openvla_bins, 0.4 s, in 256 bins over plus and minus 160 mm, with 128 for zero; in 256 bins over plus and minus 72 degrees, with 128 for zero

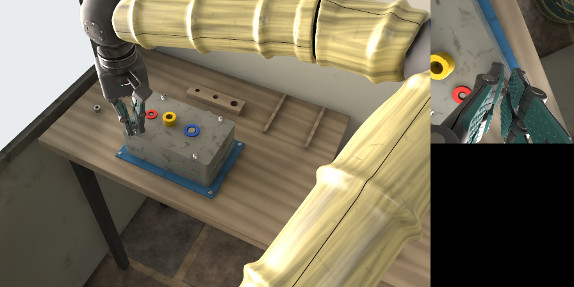R -163 -46 798, 0 64 77, -93 27 -23, 9. Camera 707, 0 -63 -77

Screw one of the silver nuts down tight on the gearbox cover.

128 133 133 128 113 109 0
